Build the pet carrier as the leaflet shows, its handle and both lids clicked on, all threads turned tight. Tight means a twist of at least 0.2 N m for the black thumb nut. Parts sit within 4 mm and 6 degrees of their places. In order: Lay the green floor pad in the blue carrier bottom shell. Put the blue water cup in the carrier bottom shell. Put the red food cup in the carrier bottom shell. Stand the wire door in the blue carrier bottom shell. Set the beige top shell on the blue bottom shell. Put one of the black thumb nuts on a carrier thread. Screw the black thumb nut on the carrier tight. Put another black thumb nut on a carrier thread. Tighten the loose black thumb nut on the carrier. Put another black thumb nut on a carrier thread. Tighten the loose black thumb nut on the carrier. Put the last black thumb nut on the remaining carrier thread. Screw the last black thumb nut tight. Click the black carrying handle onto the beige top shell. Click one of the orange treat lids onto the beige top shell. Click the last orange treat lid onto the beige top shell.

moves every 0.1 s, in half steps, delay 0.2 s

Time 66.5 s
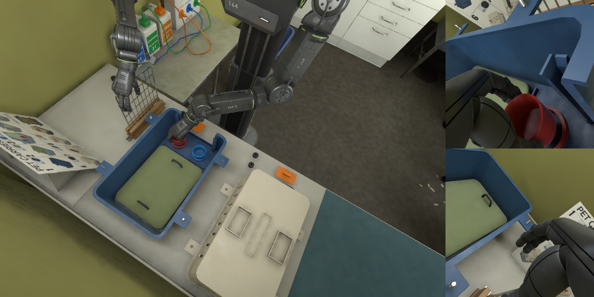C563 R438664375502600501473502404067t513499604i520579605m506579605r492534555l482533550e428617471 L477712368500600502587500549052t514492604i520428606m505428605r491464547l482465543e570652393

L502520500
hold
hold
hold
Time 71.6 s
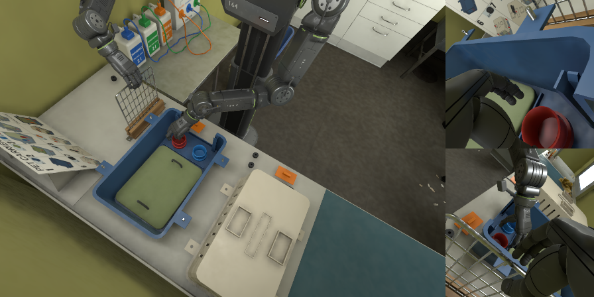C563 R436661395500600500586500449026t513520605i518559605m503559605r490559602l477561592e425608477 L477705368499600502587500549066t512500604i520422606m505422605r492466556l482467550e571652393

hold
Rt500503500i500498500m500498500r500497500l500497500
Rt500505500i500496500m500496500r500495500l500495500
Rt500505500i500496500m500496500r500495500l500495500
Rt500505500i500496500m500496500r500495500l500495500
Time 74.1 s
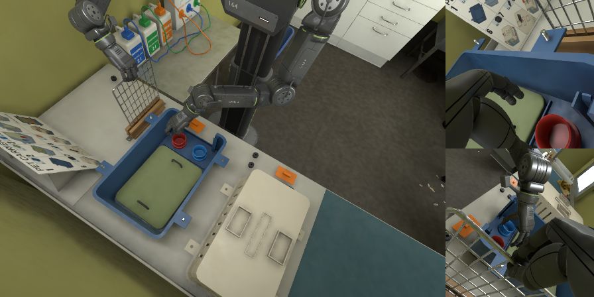C563 R436651395500600499586499449000t512537603i518541603m504545605r490542602l477544592e424604478 L477692368499600502587500549066t512500604i520422606m505422605r492466556l482467550e572652390

R492424495502526502500t505527484i497485492m500490495l500500501 L504434502e498474442
R487430491500534500500i497483491l499501501 L504452502e497478454
R483436489500542500500 L502466502e496482466
R479442487500548500500i497482490m501493496r500499499l501498499 Le496488478
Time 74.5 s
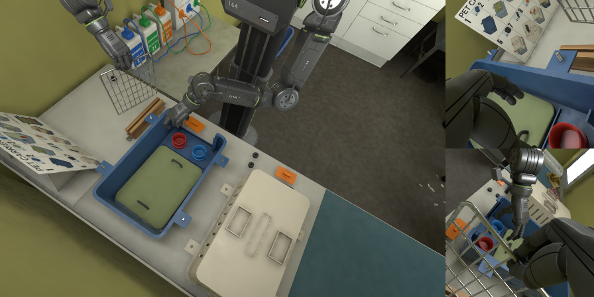C563 R433637393500600500576500435000t512539603i518543604m503543604r490539601l477542592e423600479 L477680368499600501587500549066t512500604i520422606m505422605r492466556l482467550e573648382

R477448488500552500500 L504490502
R475452486500554500500l500499500 L504496500
R475454486498556500500m502492496
R473454486500556500500
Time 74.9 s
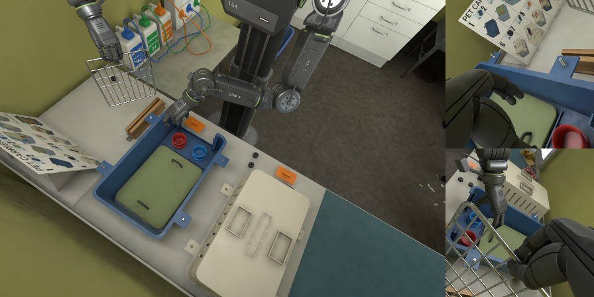C563 R429629391500600500554500416000t512539603i518543604m502544604r490539600l477541591e422596482 L477678368499600502587500549066t512500604i520422606m505422605r492466556l482467550e573647379

R475454486500556502500
R475456486500556502500t506526485r500500501
R477458486500554502500i498482490l501499499
R479462487500550500500
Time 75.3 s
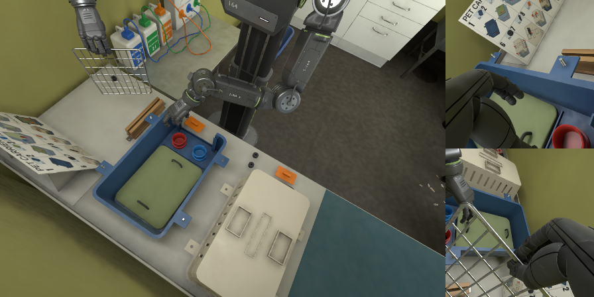C563 R424623389500600500528500404000t512539602i518543604m505544604r490539601l477541592e422593483 L477678368499600502587500549066t512500604i520422606m505422605r492466556l482467550e573647379

R481466489500544500500t506525485r500497499e497490492
R485472491498536500500e497490492
R489476493500530500500i498481489
R494482494500522500500r501500500
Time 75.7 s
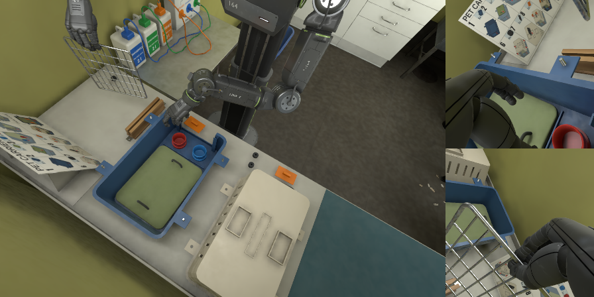C563 R420618387500600500502500400000t512539603i517543604m505544604r490537601l477541591e421591482 L477678368499600502587500549066t512500604i520422606m505422605r492466556l482467550e573647379

R496488496500514500500m499491495r500501500
R500492498500508502500r501500500
Rt507525486r500498499
Ri498482490m501492496
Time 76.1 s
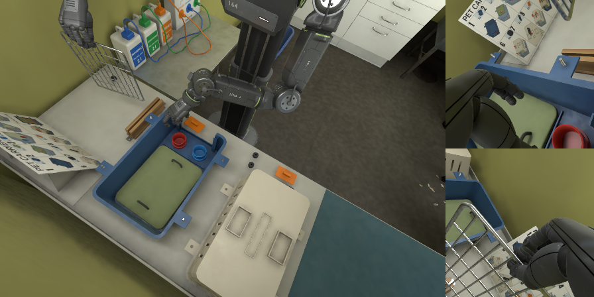C563 R419616386500600500491500400000t512539603i518542604m503543604r490538601l477541591e421591481 L477678368499600502587500549066t512500604i520422606m505422605r492466556l482467550e573647379

R504496502500500500500m501493497
hold
Ri498481489r501500500
Rl499500500 B500502500
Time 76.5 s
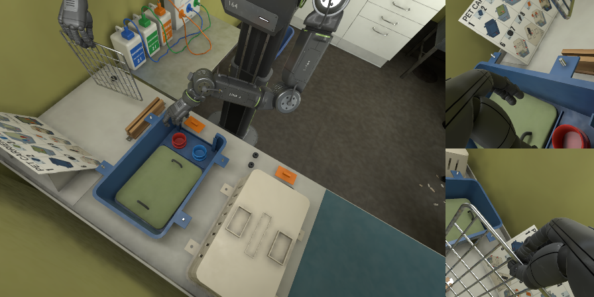C563 R419616386500600500491500400000t512539603i517543604m502543605r490537601l477541591e421591481 L477678368499600502587500549066t512500604i520422606m505422605r492466556l482467550e573647379

Rr500499499 B500509500
B500518500
B500528500
Rt508525486m502493496l501499500 B501537500
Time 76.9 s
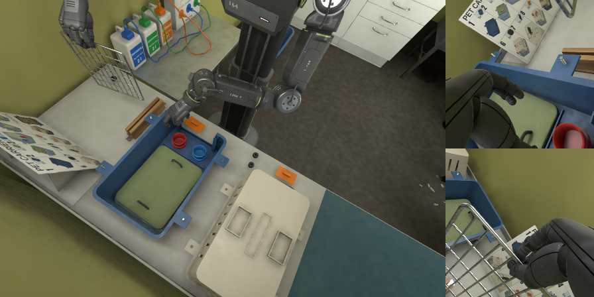C563 R422616384500600500491500400000t512539603i518542604m502543604r490537600l476541591e424591479 L480678366499600502587500549066t512500604i520422606m505422605r492466556l482467550e576647377

Ri498480489 B501546500
B501553500
B501559500
B501564499
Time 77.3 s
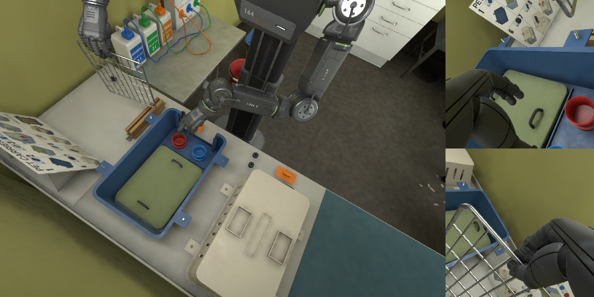C563 R441616372500600500491500400000t512538603i518542604m504543604r490537600l477541591e440591469 L499678354499600502587500549066t512500604i520422606m505422605r492466556l482467550e592647367

Ri498480488 B501567499
B501569500
B501570500
B501570500
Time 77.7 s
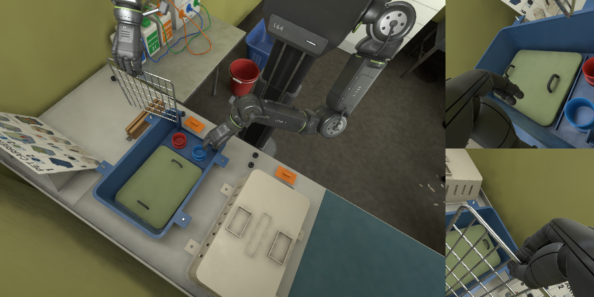C563 R465616358500600500491500400000t512538603i518542604m504543604r490537600l477541591e464591455 L523678340499600502587500549066t512500604i520422606m505422605r492466556l482467550e616647353

B501568500
B501564500
B500559499
B500553499
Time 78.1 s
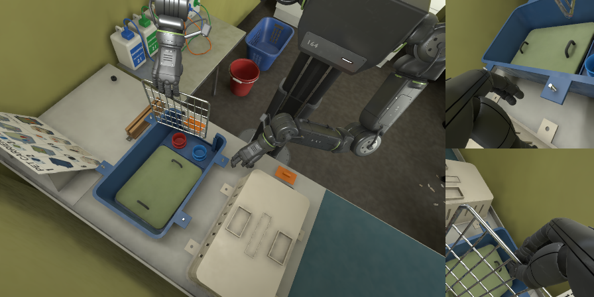C563 R490616343500600500491500400000t512538603i518542604m504543604r490537600l477541591e489591440 L548678325499600502587500549066t512500604i520422606m505422605r492466556l482467550e640647337

Rt509525486 B501546500
B501538500
B500530500
B500520500
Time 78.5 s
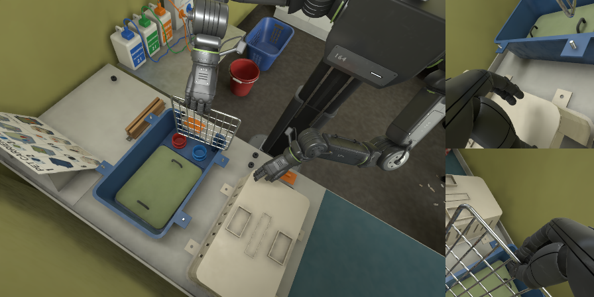C563 R506616333500600500490500400000t512538603i518542604m504543604r490537600l477541591e507591430 L564678315499600502587500549066t512500604i520422606m505422605r492466556l482467550e658647327

B500510500
Rl501499500
Ri498480488m500493497
hold
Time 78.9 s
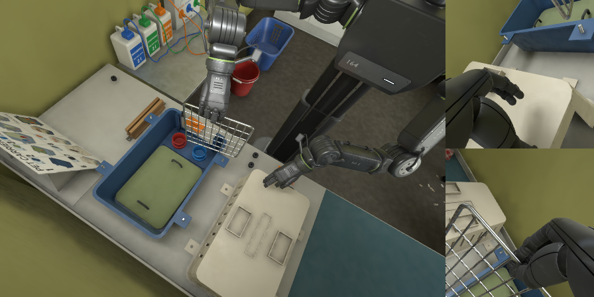C563 R509616331500600500490500400000t512538603i518542604m504543604r490537600l477541591e511591427 L567678313499600502587500549066t512500604i520422606m505422605r492466556l482467550e663647324

Rl500498499
Rt505529482m501495498r500501501l500499499
hold
Rr501499500l501500500
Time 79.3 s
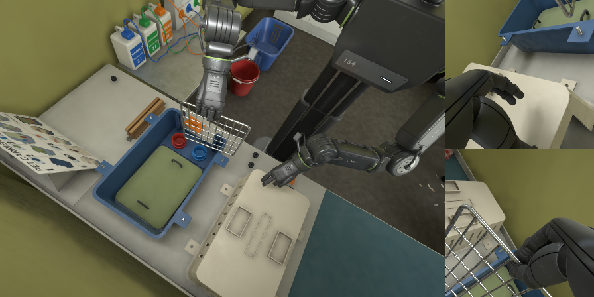C563 R508616332500600500490500400000t511538603i517542604m503543605r490537600l477540591e511591427 L566678313499600502587500549066t512500604i520422606m505422605r492466556l482467550e663647324

Rt507528483
Rm500493496
Rr499500500
hold
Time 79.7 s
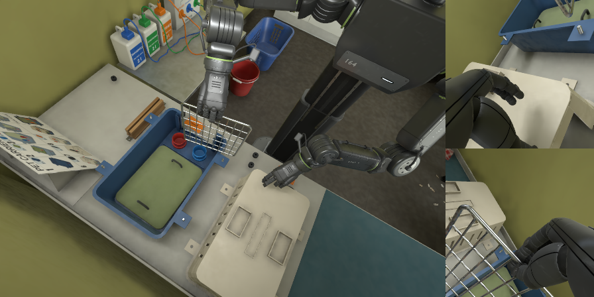C563 R508616332500600500490500400000t511539603i517542604m503543605r491537601l476541592e511591427 L566678313499600502587500549066t512500604i520422606m505422605r492466556l482467550e662647324

Rm501494497
Rr501499499
R502496506500502500500r501499500
R499496516500504500500
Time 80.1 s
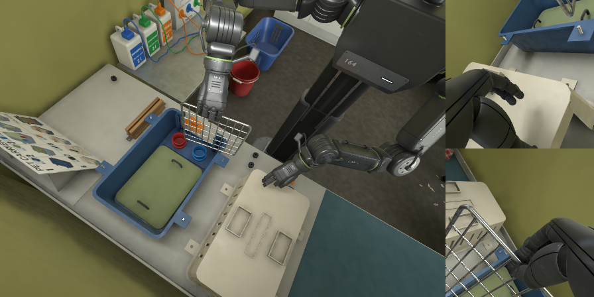C563 R509616331500600500490500400000t511539603i517542604m504544605r490537601l476541592e511591427 L567678313499600502587500549066t512500604i520422606m505422605r492466556l482467550e663647324

R494496530500508500500r499500500l502498499
R489498547500514500500
R484500565500520500500
R478502584502524500500r500501501
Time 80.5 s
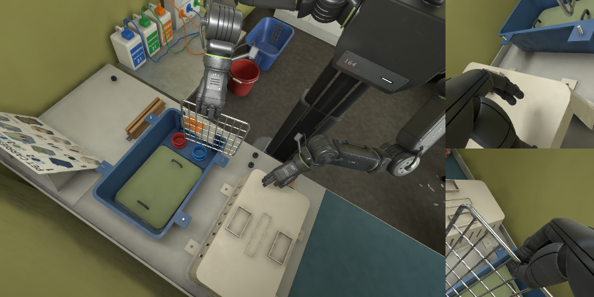C563 R507616336500600500485500401000t511539603i517542604m504544605r489537601l477541591e512589432 L567678313499600502587500549066t512500604i520422606m505422605r492466556l482467550e663647324

R473504600502530500500
R468508614502534500500r501500500l501499500
R466510619500536502500
R468512612500534502500r500499499
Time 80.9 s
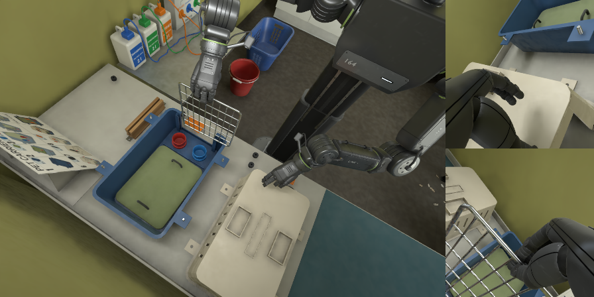C563 R502618350500600500471500404000t511539603i517542604m504544605r490538602l477541591e517579447 L567678313499600502587500549066t512500604i520422606m505422605r492466556l482467550e663647324

R473512596502530500500r500498499l502498499
R479510580502524500500t508527484
R486508559502518500500
R491506543502512500500r500501501
